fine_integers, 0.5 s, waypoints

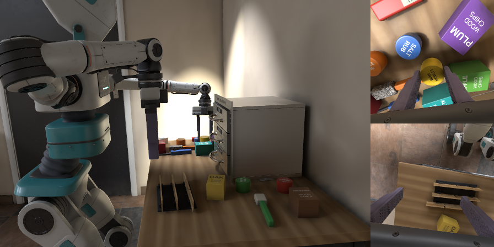R 330 -331 209, 0 0 -100, 0 100 0, 128. L 579 319 58, -6 -21 -98, 96 -27 -1, 51. Base. Camera 354 -1058 417, 9 98 -20, 99 -10 -4
32973,-33058,20925,5,31403,7,12800,57883,31876,5785,23916,18173,-2650,5083,0,0,0

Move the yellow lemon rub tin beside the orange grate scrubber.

32955,-33060,20926,9,31407,14,12800,58006,31759,4948,23961,18064,-2542,4490,3,-2,-1
